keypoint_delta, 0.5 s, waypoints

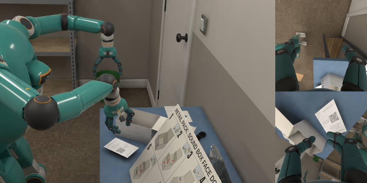R -32 719 1103, 23 92 31, -86 34 -38, 30, tips 0 -24 145, 12 22 147, -12 23 147. L -130 713 1605, 0 100 -1, 99 0 11, 118, tips 0 68 146, 12 -67 147, -12 -67 147. Base. Camera 834, 2 46 89, 100 -4 0

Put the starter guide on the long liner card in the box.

R456557414503457562539487527t500499500i500500500m500500500 L500500500505500501496500500t500500500i500500500m500500500
